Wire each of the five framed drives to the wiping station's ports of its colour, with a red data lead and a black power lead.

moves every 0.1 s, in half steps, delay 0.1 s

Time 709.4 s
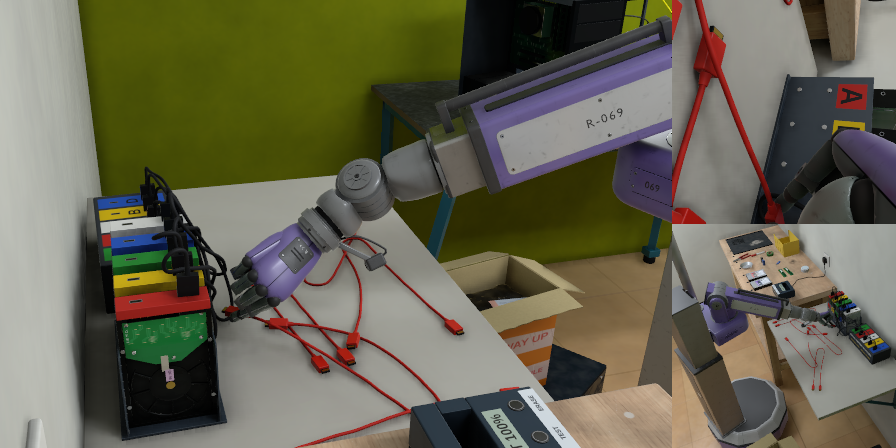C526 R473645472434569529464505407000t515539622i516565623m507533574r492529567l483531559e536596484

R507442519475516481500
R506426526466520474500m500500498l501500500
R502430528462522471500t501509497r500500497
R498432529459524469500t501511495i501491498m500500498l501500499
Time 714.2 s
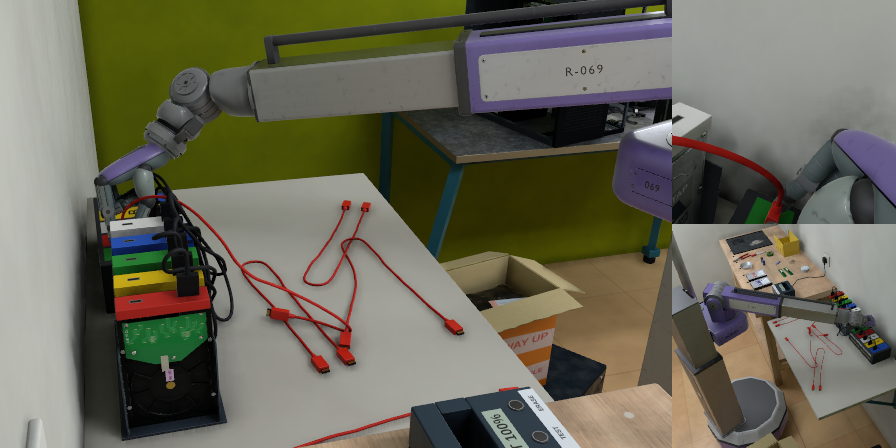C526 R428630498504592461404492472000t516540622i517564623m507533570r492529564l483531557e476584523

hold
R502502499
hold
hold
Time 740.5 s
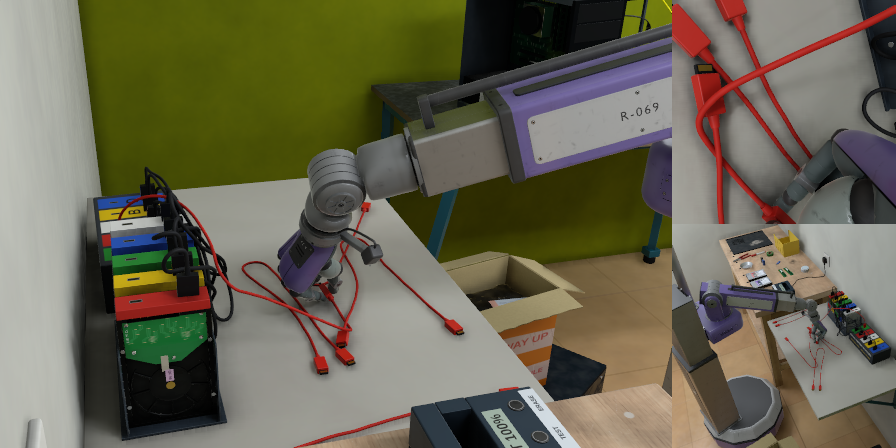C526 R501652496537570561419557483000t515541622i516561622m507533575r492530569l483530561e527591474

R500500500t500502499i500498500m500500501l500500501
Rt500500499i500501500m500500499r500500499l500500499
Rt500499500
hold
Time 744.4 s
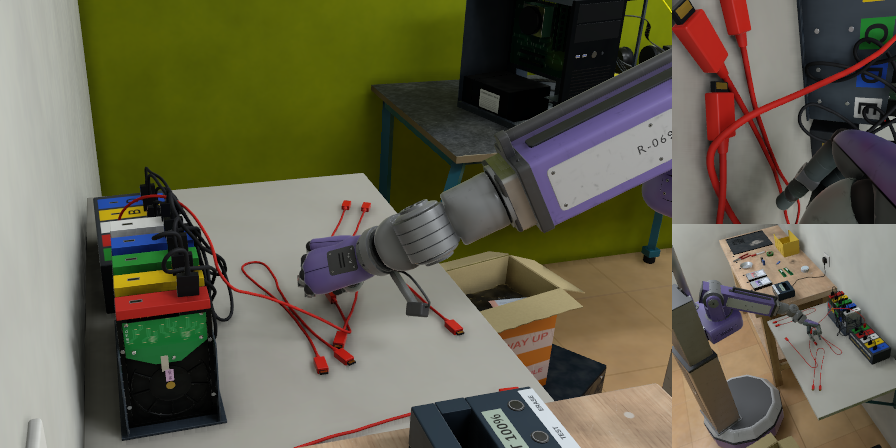C526 R500650493490568573402505482010t515527622i515568623m507536587r491532578l482532570e554600466

B495500500
B494500500
B494500500
B493500500
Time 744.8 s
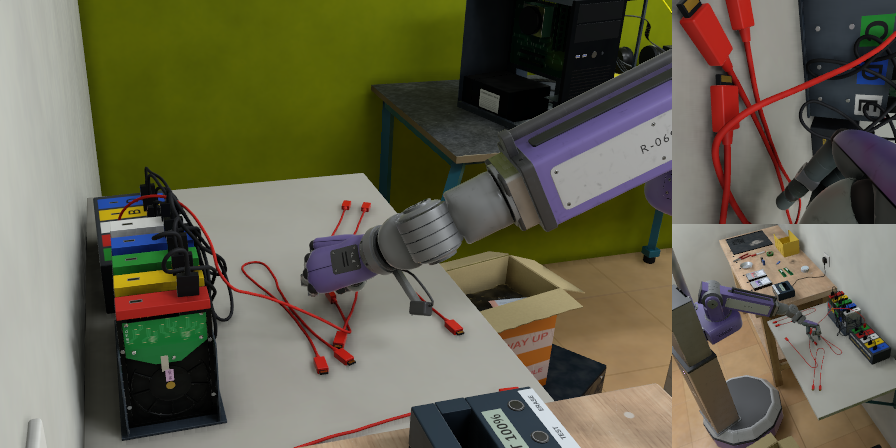C526 R501650493490568573402505482010t515527622i515568623m507536587r491532578l482532570e555600467

B491500500
B490500500
B489500500
B489500500
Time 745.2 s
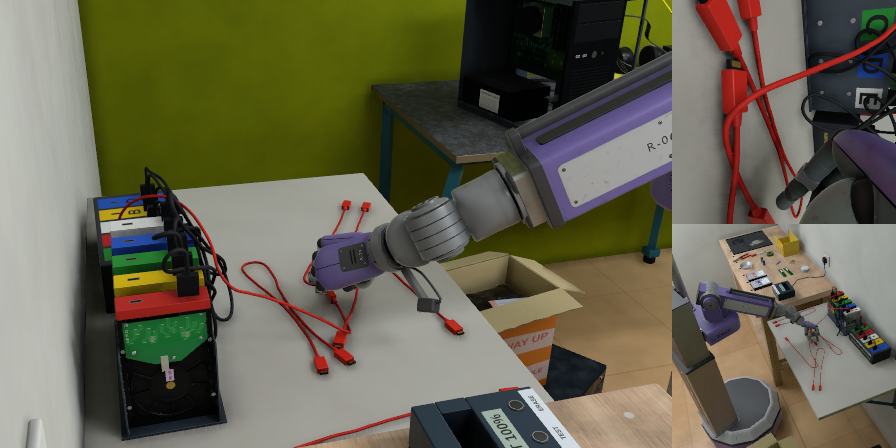C526 R504650496490568573402505482010t515527622i515568623m507536587r491532578l482532570e558600469

B490500500
B490500500
B490500500
B490500500
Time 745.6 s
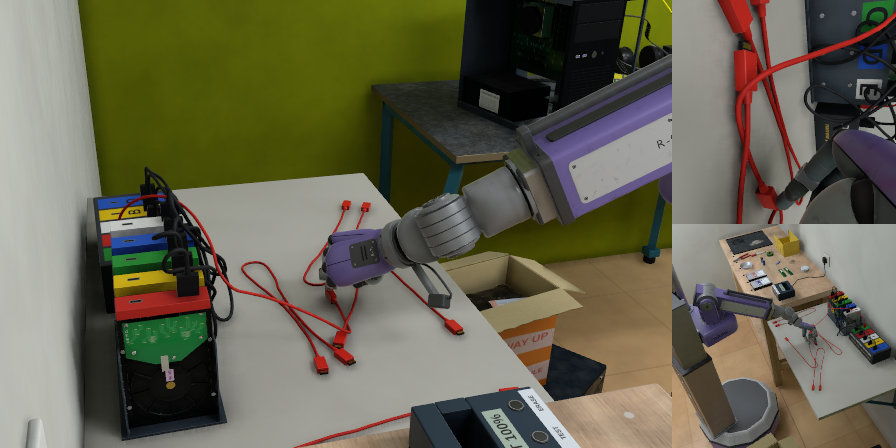C526 R508650498490568573402505482010t515527622i515568623m507536587r491532578l482532570e562600472

B490500500
B491500500
B492500500
B494500500
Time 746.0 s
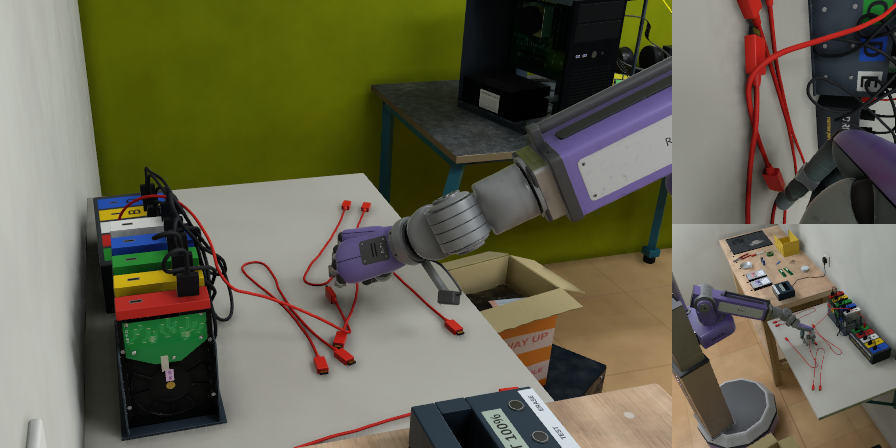C526 R511650500490568573402505482010t515527622i515568623m507536587r491532578l482532570e565600474

B495500500
B496500500
hold
hold
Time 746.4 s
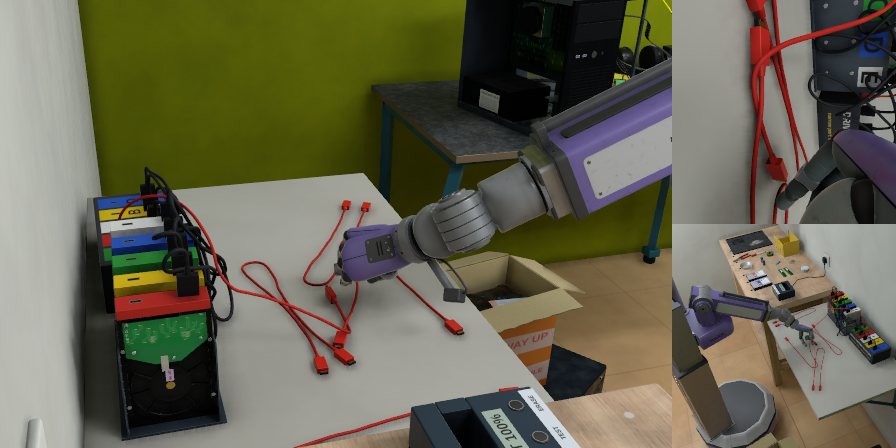C526 R513650502490568573402505482010t515527622i515568623m507536587r491532578l482532570e567600476

hold
R483498488502494495500t500501500i501497500
R468498475503486488500t500505500i501494499
R458498467505482482500
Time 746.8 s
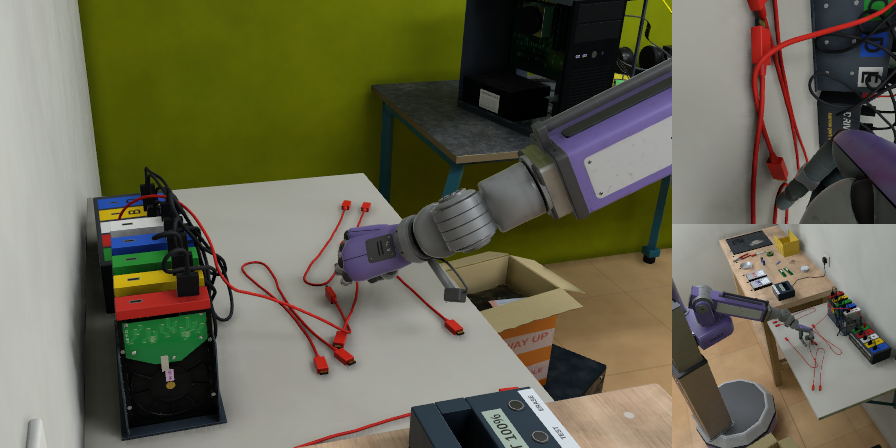C526 R513650502490568573402505482010t515527622i515568623m507536587r491532578l482532570e566600475

R459498469505482482500t500505500
R459498469504482485500t501509497i501492499m500500498r500499498l501500499
R461498470504482485500t503524489i504476492m500498496r500499496l501500497
R473498480502488490500t506537477i508462480m500498496l502499496
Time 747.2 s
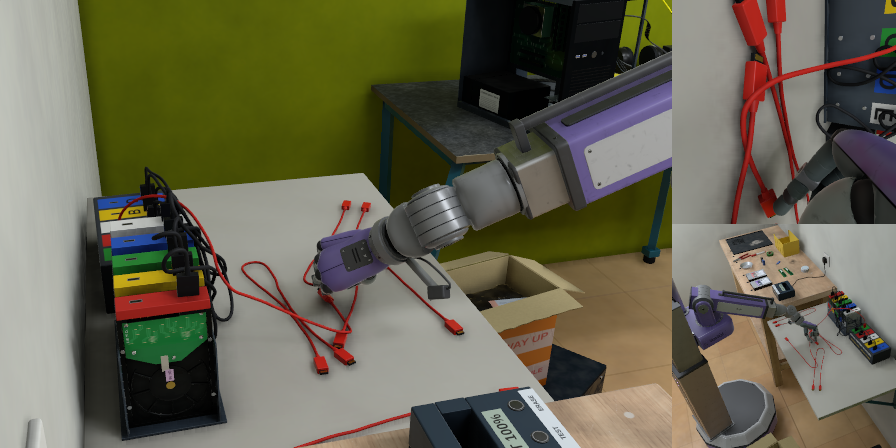C526 R505650496489567574406517471001t515533622i516562622m507536587r491532578l482532570e557598472

Rt499492503i499508502m500501502r500500501l500501502
Ri498511503l500501502
Rt498490504
Rl500500502
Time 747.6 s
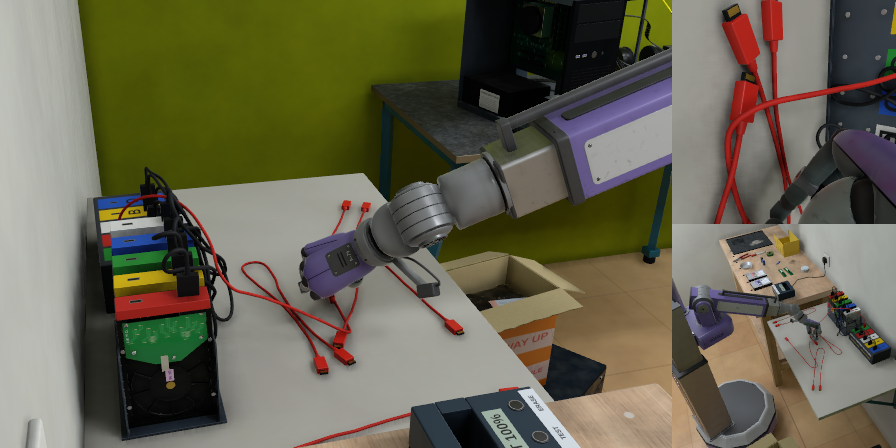C526 R500649492488566574409523465000t516538620i517557621m507536586r491531578l482532569e553597471

hold
hold
hold
Rt500501500
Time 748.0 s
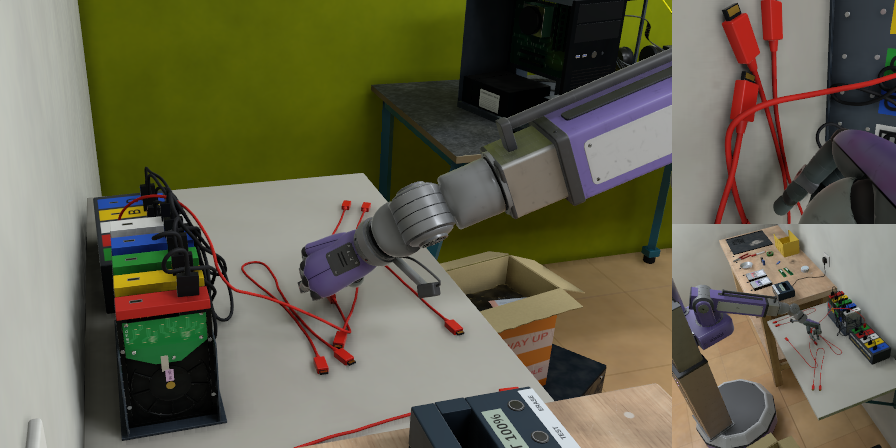C526 R500649492488566574409522465002t515533622i516562622m507537587r491531579l482532570e553597471

hold
R501498502
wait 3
R496502511
R492504521
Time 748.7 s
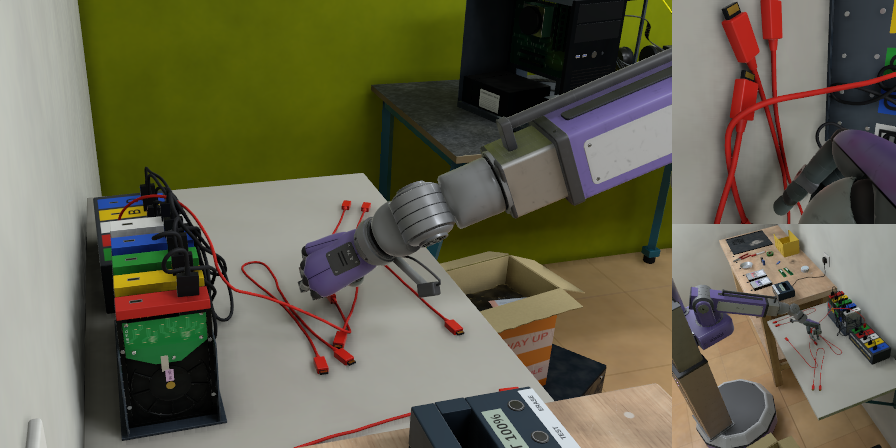C526 R500649493488567574409522465001t515534622i516562622m507537587r491531579l482532570e553597471

R493508519
R497508508
R500508500
R502506499
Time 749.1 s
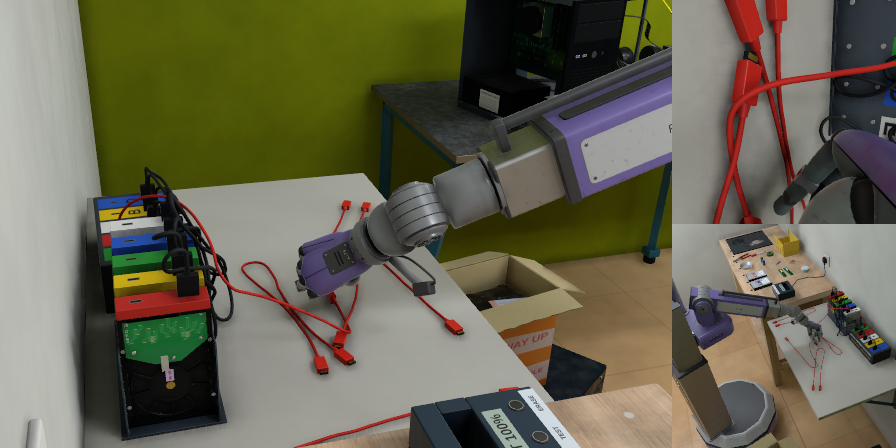C526 R499651495488567574409522465001t515534622i516562622m507537587r491531579l482532570e552599473

R505502502
R511500504t501500500
R514500507
R514500507
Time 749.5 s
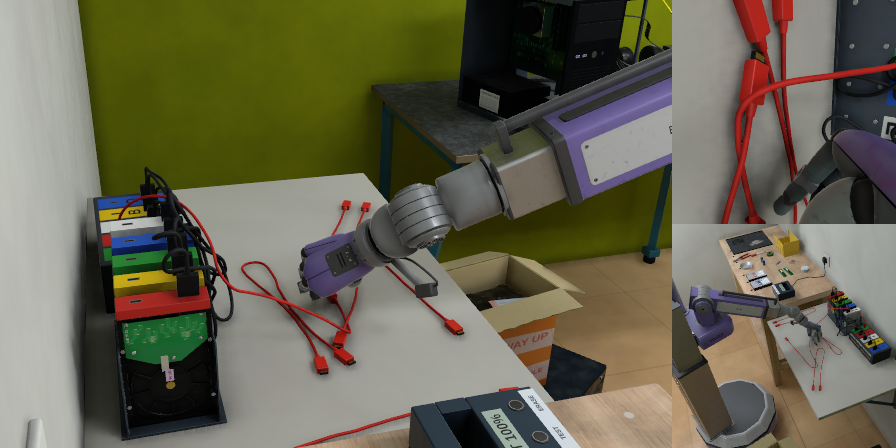C526 R500651496488566574409522465001t514534622i516562622m507537587r491531579l482532570e553599473

R514502507t502500500
R513502505
R511504506
R509504505
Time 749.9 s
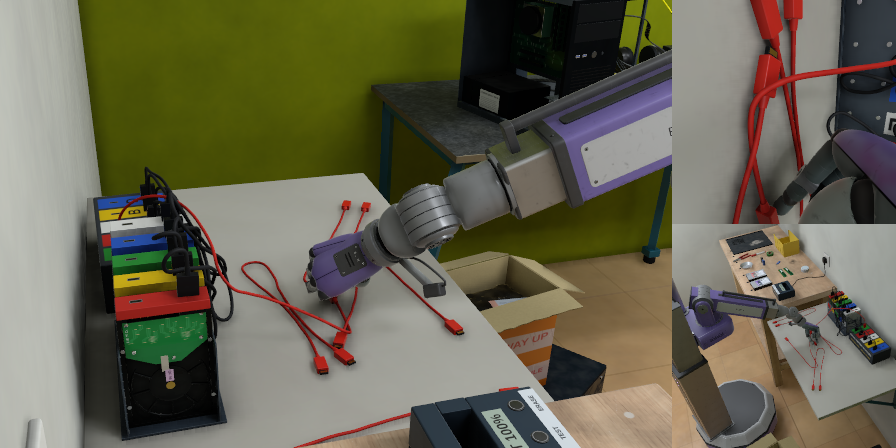C526 R503652497488567574409522465002t516533622i516562622m507537587r491531579l482532570e555599474

R506506504t499500500
R503506501i500499500
hold
hold
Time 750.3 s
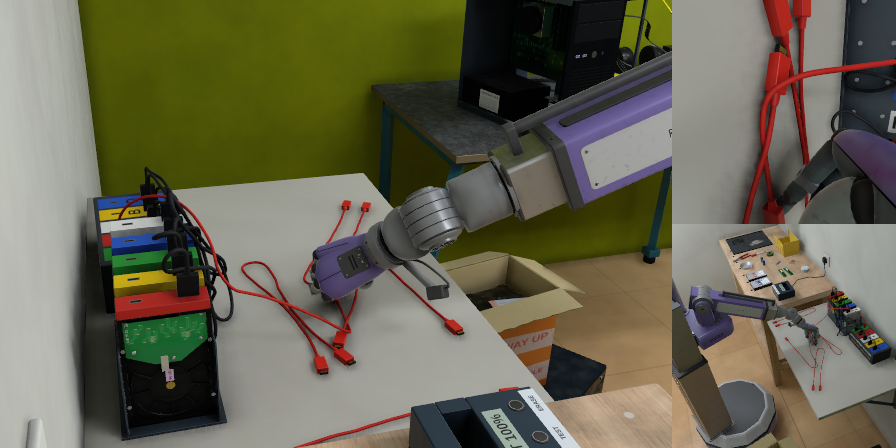C526 R504653497488566574409522465001t515533622i516562622m507537587r491531579l482532570e557600475

hold
R500494500
R497486499
R492480497
R487480495
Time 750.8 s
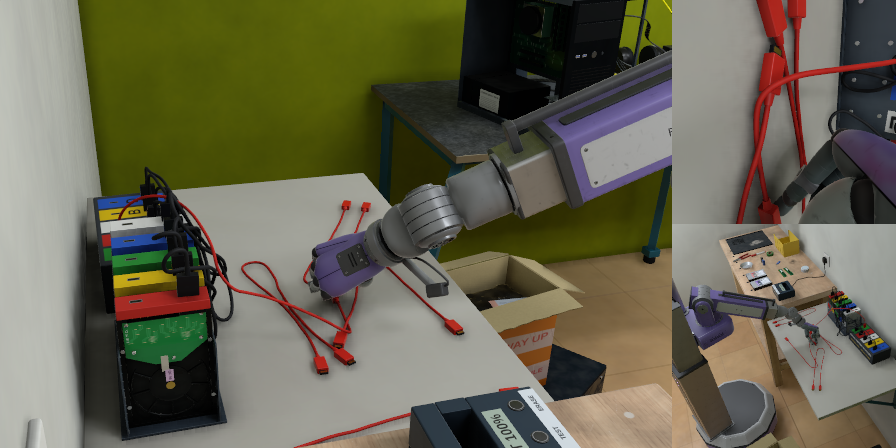C526 R504652497488567574409522465001t515533622i516562622m507537587r491531579l482532570e556599475

R483488492
R481498493
R487502495
R493502499
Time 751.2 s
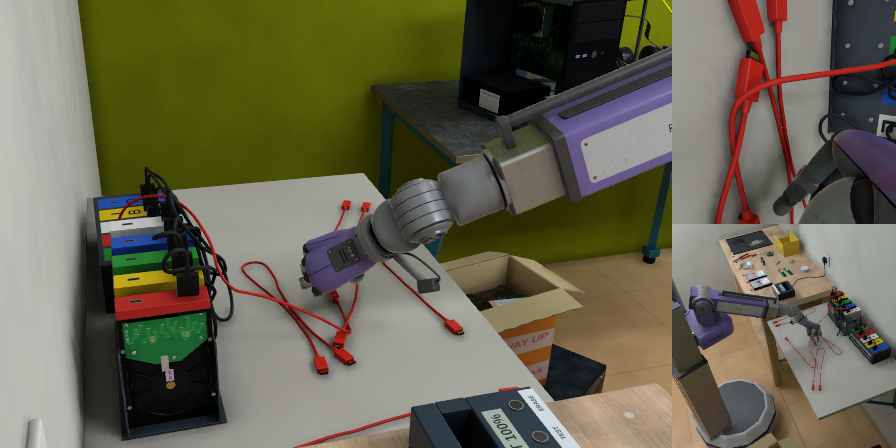C526 R500650496488567574409522465001t515533622i516562622m507537587r491531579l482532570e553598474

hold
hold
hold
R503502501500506500500
R504504503500510500500
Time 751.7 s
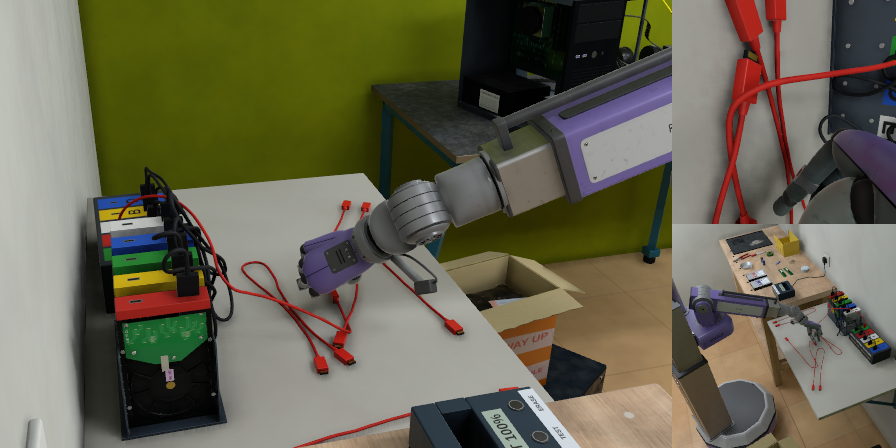C526 R500650496488567574409522465001t515533622i516562622m507537587r491531579l482532570e553598474

R504506503500510500500
R503508501
R500508500
R500506500t501500500
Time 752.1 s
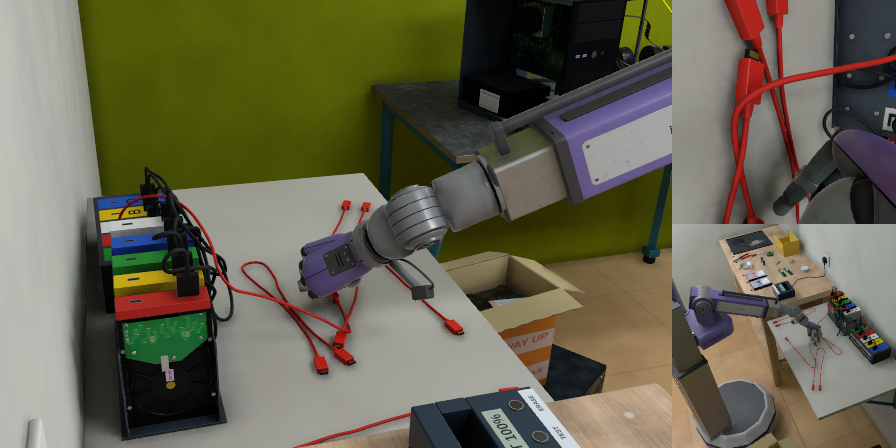C526 R500651496492567574407522470001t514533622i516562622m507537587r491531579l482532570e552599473

hold
Rt503501500
hold
Rt504501500
hold
R502502504t505502500
R506502504
R509502505t505502500
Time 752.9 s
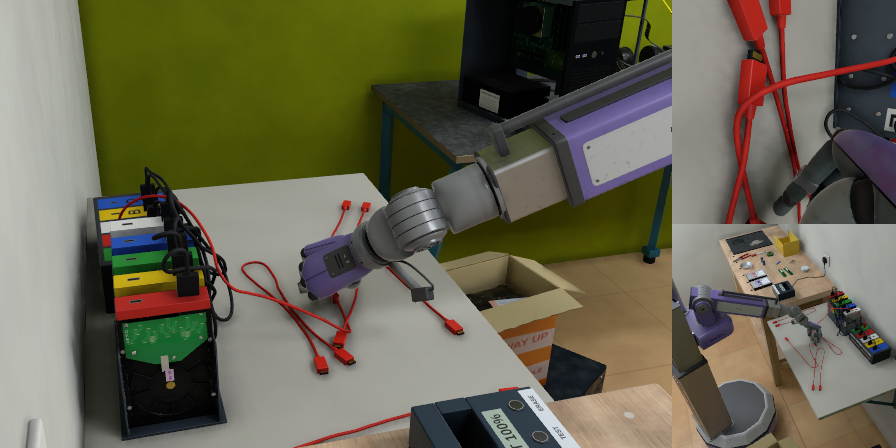C526 R500652496492566574407522470002t513533622i516562622m507537587r491531579l482532570e552600472

R511502504t505501500
R509504505t506500500
R509504505
R509506505
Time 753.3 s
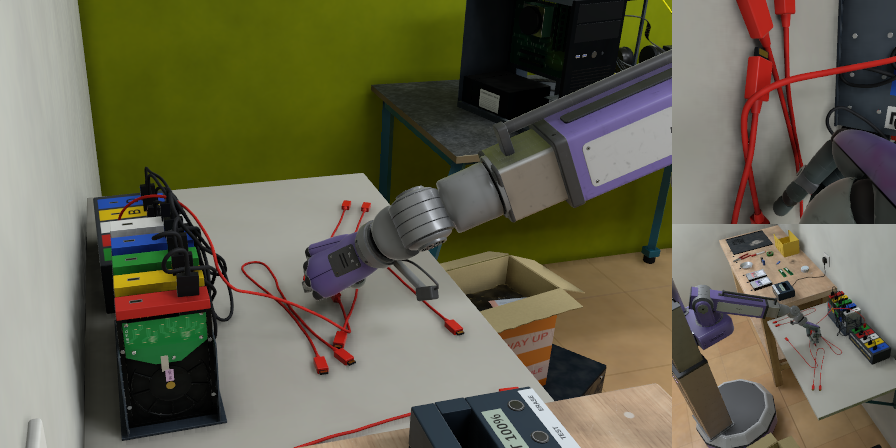C526 R502652496492566574407522470000t513534622i516562622m507537587r491531579l482532570e553600473

R509506505t506501500
R506506504t506502500
R503504501t505504500
hold
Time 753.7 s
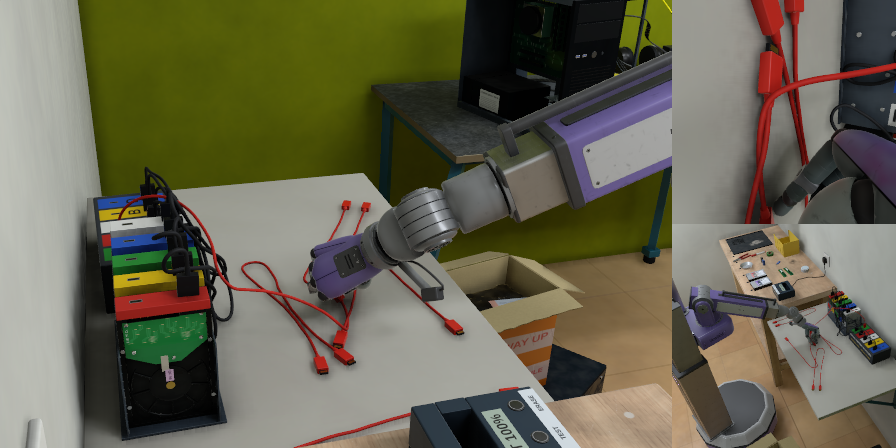C526 R504653497492566574407523470003t518532622i516562622m507537587r491531579l482532570e555600473

hold
Rt499502499
R503500501498500505500t498502499
R504502500495502513500t498502499
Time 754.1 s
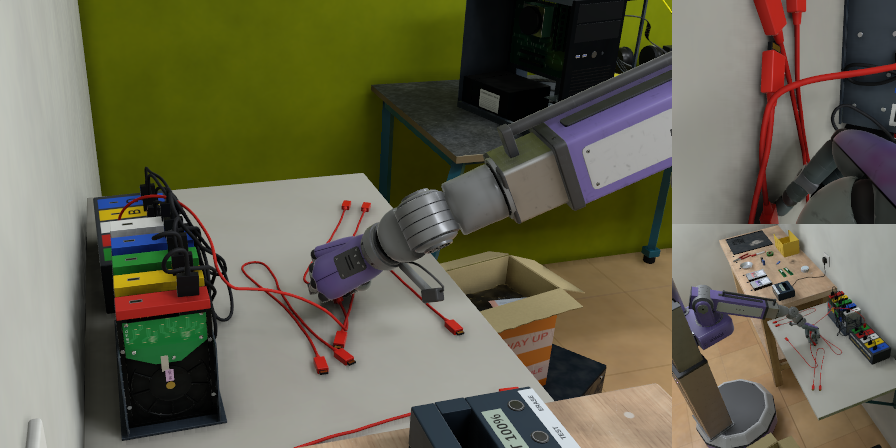C526 R504653497492566574407522470001t519533623i516562622m507537587r491531579l482532570e555600473

R505504502494504520500t498502499
R505504502494504525500t498501499
R505504502494502520500
R503506501t498501500
